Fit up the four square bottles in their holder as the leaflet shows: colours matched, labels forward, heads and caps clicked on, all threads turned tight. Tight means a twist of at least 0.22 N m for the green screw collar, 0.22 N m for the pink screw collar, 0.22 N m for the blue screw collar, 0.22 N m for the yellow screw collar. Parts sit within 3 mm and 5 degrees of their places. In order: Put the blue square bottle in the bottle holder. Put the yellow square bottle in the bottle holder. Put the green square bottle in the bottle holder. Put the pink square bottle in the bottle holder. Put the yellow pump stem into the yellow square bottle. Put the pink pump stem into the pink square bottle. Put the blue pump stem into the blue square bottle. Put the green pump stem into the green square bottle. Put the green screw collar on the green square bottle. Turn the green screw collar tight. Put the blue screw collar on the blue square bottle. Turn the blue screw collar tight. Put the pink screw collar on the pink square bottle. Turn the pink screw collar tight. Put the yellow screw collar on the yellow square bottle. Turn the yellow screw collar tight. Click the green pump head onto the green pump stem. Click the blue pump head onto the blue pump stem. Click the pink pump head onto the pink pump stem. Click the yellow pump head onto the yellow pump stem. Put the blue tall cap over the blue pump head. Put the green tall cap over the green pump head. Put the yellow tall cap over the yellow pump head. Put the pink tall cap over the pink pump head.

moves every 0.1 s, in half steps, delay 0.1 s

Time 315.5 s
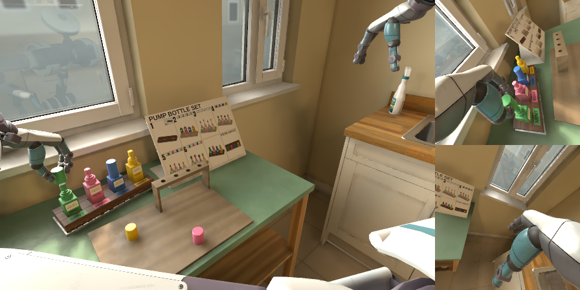C527 R625537459500600500475500597119t521486652i530630654m506630655e715554401 L377607409502600503474503403023t522465652i534420654m508423653e425560288

hold
L500500500
hold
L498504501498500501500
L499510502496500499500
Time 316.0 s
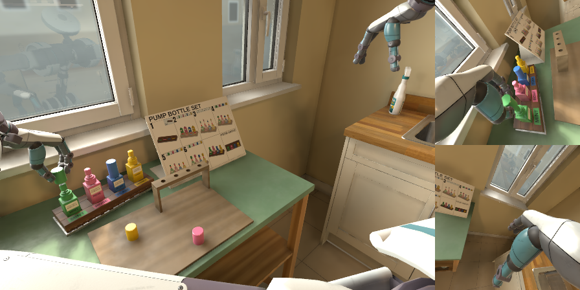C527 R625537459500600500475500597119t521486652i530630654m506630655e715554401 L377607408501600503474503403023t521465652i534420654m508422654e425560287

L501518502e502496508
L501522502
L499522498
L499524498
L500524500
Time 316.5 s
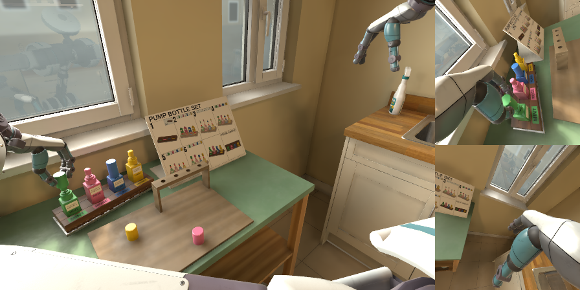C527 R625537459500600500475500597119t521486652i530630654m506630655e715554401 L377612409501600501474501403023t521465652i534420654m508422654e425560289

L500524500
L500524500
L500524500
L500524500
L500522500
